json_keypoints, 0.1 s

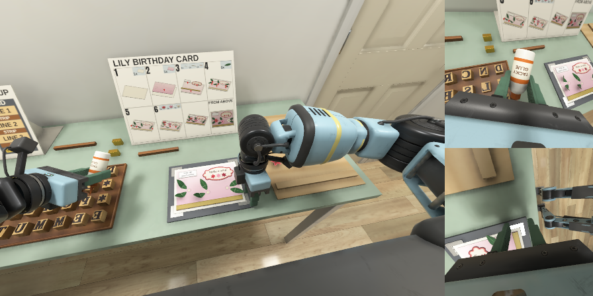R 391 -133 26, -20 -3 -98, -98 -2 20, 36. L 487 261 109, 67 -33 -66, -43 -90 1, 33. Base. Head -10 49. Camera 199 -14 478, 64 -12 -76, -18 -98 0
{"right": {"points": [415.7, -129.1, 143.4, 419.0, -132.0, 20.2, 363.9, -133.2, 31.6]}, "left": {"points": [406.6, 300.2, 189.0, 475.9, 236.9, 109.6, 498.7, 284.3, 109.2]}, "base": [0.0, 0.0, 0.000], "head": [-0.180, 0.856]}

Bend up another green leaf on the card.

{"right": {"points": [414.5, -129.9, 139.4, 417.8, -132.8, 16.2, 362.7, -134.0, 27.6]}, "left": {"points": [406.5, 300.1, 189.2, 477.8, 241.0, 109.8, 496.6, 280.1, 109.5]}, "base": [0.1, -0.2, 0.000], "head": [-0.178, 0.857]}
